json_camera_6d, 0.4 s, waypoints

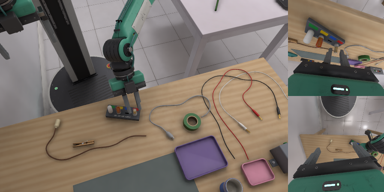R -295 -131 514, -1 50 87, 87 -42 25, 110. L -35 41 704, 21 87 45, 92 -33 20, 26. Camera 684, 1 -50 -87
{"right": {"position": [-0.295, -0.131, 0.514], "rotation": [-0.490, -0.759, 0.428, 0.871, -0.421, 0.251], "gripper": 0.110}, "left": {"position": [-0.035, 0.041, 0.704], "rotation": [-0.317, -0.373, 0.872, 0.925, -0.325, 0.197], "gripper": 0.026}}

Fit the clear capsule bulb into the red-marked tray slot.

{"right": {"position": [-0.295, -0.132, 0.514], "rotation": [-0.490, -0.758, 0.429, 0.871, -0.421, 0.252], "gripper": 0.110}, "left": {"position": [-0.035, -0.002, 0.648], "rotation": [-0.317, -0.373, 0.872, 0.925, -0.325, 0.197], "gripper": 0.026}}
